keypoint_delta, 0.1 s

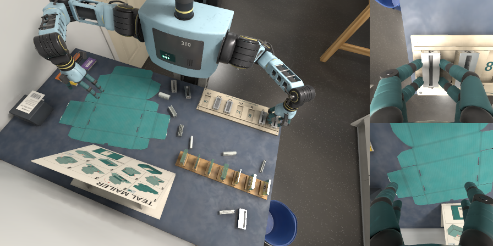R -412 629 464, 0 100 0, 94 0 -35, 112, tips 19 -66 131, 19 66 131, -19 66 131, -19 -66 131. L 466 794 401, 1 100 0, -93 1 36, 24, tips 19 19 131, 19 -21 131, -19 -20 131, -19 19 130. Base. Camera 830, 2 90 43, 100 -2 0

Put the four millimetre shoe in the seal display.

R501499502499501500499501500i500500500m500500500r500500500 L484512482513501493486501504t500483494i500530486m500530485r500473487 B500500502
